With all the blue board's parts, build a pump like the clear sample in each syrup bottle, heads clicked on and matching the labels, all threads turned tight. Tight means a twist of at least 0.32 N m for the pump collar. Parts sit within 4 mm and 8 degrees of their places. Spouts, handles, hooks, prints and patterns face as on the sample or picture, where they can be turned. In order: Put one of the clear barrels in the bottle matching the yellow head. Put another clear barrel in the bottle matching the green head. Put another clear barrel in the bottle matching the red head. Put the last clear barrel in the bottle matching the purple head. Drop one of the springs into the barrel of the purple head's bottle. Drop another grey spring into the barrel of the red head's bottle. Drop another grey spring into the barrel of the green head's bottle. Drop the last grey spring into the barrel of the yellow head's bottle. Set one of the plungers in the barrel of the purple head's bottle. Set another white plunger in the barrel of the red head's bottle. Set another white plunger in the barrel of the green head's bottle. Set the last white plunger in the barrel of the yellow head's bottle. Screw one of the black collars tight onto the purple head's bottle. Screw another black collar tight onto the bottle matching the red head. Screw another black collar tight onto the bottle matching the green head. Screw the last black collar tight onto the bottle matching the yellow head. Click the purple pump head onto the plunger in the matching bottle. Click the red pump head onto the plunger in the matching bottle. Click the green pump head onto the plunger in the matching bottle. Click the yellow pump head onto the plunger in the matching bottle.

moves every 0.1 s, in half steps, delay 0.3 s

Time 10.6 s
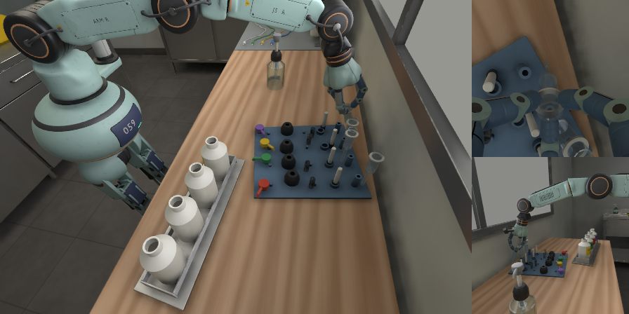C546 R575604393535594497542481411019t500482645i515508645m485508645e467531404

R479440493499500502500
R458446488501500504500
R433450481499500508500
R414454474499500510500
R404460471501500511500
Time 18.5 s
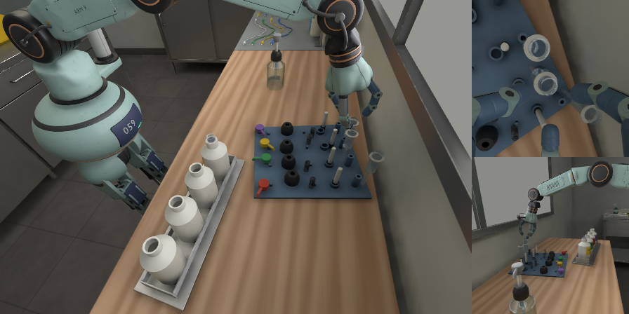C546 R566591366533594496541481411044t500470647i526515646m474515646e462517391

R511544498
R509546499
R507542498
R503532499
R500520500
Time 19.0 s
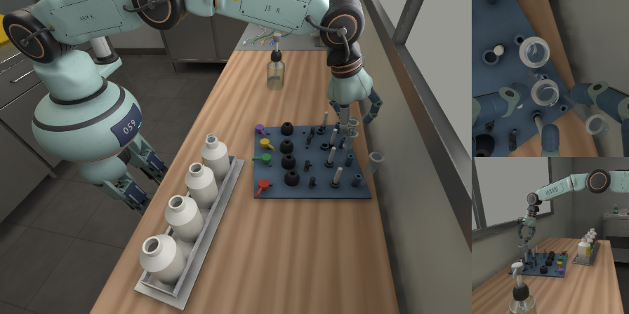C546 R568600365533594495541482410044t500470647i526515646m474515646e464527390

hold
hold
Rt500506500i496498500m504498500
hold
Rt500506500i496498500m504498500
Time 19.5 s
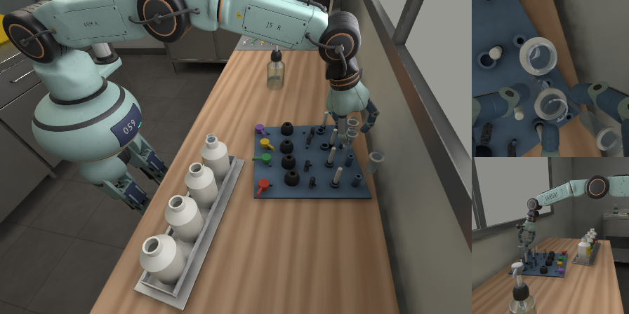C546 R568604365533594495540481410044t500470647i526515646m474515646e465531390

Rt500506500i496498500m504498500
Rt500506500i496498500m504498500
Rt500506500i496497500m504498500
Rt500506500i496497500m504497500
Rt500503499i497498499m503498499
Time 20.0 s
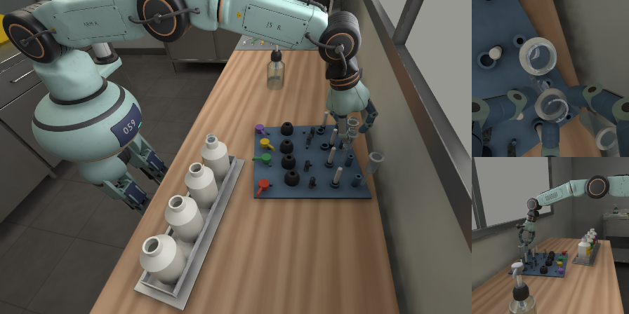C546 R568604365533594495540481410031t500478647i521512646m479512646e465531390

Rt500506497i492495496m508495496
Rt500510495i486492493m513492493
Rt500511495i486492493m514492493
Rt500511495
Ri488491494m511495495
Ri487492494m512496495
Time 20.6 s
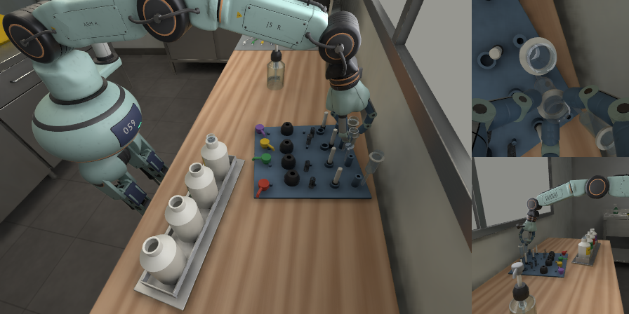C546 R568604365533594495540481410023t500483647i518511646m482510646e465531390

Rt500507497
hold
hold
R500478500t500506497i489493494m512497495
R500458500
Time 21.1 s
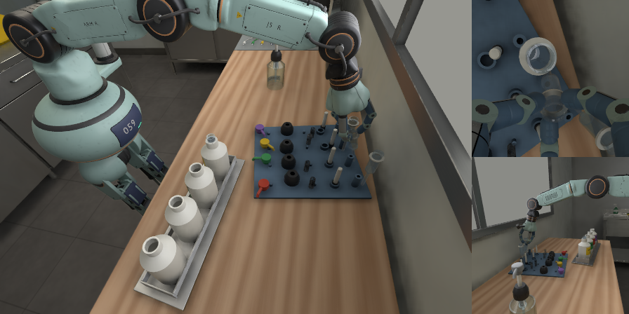C546 R568604365533594495540481410018t500486645i517510646m484508646e465531390

R500442500t500505497m511498495
R496438499t500504498
R482434496501500503500i489494494
R463436491501500504500m511498496
R436440484500500506500
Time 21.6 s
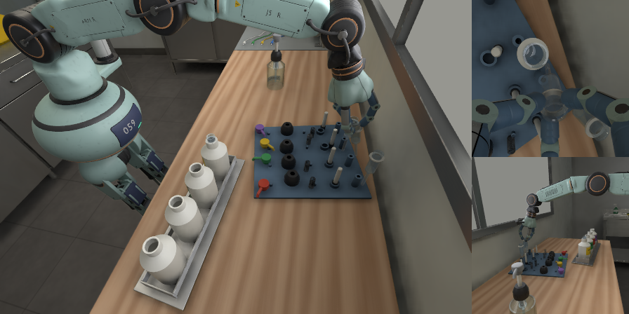C546 R569595365533594495540481410019t500487645i517510646m484509646e464524390

R412448478499500510500
R402458477501500511500
R396466477501500511500
R395472474501500511500
R395476474501500511500t500503499m511499495
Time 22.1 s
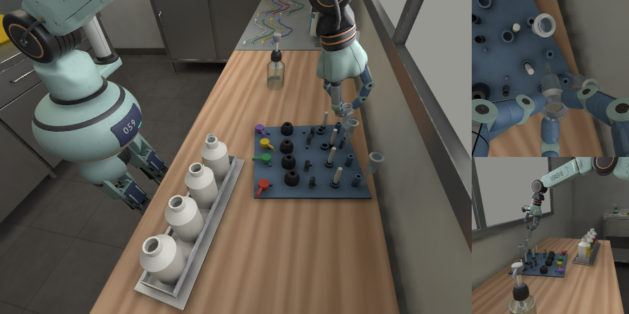C546 R553579361529596495541483411019t500486645i518510646m484509646e453495389

R395480474501500511500
R393480474498500512500
R393482474498500512500
R395486474501500511500
R395488474501500511500i487496495
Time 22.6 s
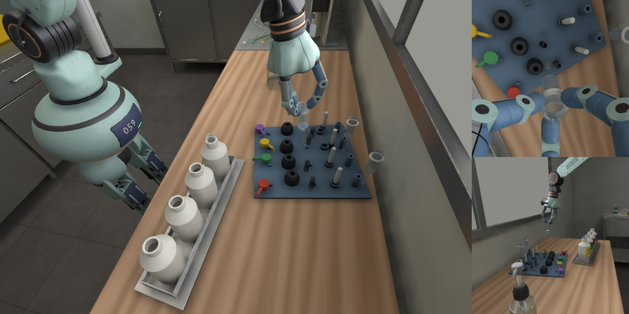C546 R527573355522597495542486410019t500486645i518509646m485509646e439478389

R393486472500502513500
R395488472500502513500
R395490474501500511500
R395490474501500511500
R401492474499500510500
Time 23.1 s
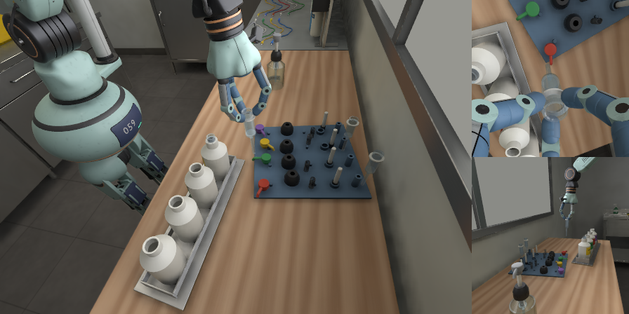C546 R497568348513599494543489410019t500486645i518510646m485509646e423464389

R422494480499500508500
R448496486500500506500t500502499i487496493
R473498493
hold
R502500501499500502500
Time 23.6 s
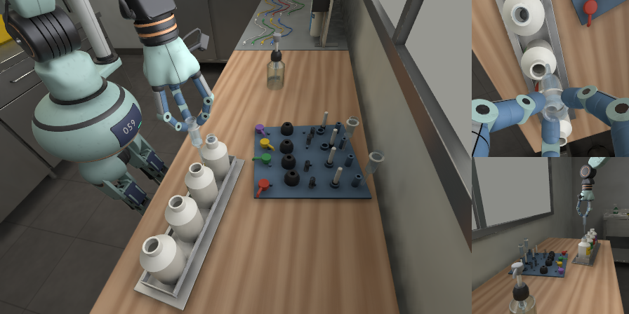C546 R471566342505600494544492410019t500486645i518510646m485509646e410457391

hold
hold
R501518498502500501500
R501538498
R501552498503500499500
